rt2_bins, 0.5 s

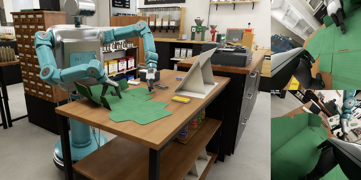R 550 -39 12, 1 -1 -100, 9 100 -1, 75, tips 15 -14 121, 15 108 123, 6 44 74. L 638 183 36, 12 2 -99, -70 71 -7, 26, tips 16 -18 106, 16 -75 108, 6 -44 74. Base. Camera 1520 -668 425, -73 61 -30, 64 77 0

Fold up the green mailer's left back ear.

0 128 128 128 128 128 128 96 128 128 128 128 128 128 128 128 128 134 121 102 129 128 129 185 128 128 128 128 128 128 128 128 128 128 128 128
